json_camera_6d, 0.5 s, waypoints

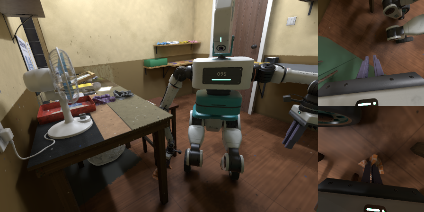R 78 543 1359, -9 91 41, -46 32 -83, 5. L 572 169 671, -14 90 41, 29 -36 89, 16. Base. Camera 1134, -6 -92 -38
{"right": {"position": [0.078, 0.543, 1.359], "rotation": [0.884, 0.259, -0.390, -0.459, 0.324, -0.827], "gripper": 0.005}, "left": {"position": [0.572, 0.169, 0.671], "rotation": [-0.946, -0.244, 0.213, 0.292, -0.360, 0.886], "gripper": 0.016}, "base": [0.000, 0.000, 0.000]}

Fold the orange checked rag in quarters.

{"right": {"position": [0.075, 0.502, 1.341], "rotation": [0.884, 0.259, -0.389, -0.459, 0.324, -0.827], "gripper": 0.004}, "left": {"position": [0.570, 0.127, 0.654], "rotation": [-0.946, -0.244, 0.213, 0.292, -0.360, 0.886], "gripper": 0.016}, "base": [0.000, 0.000, 0.000]}
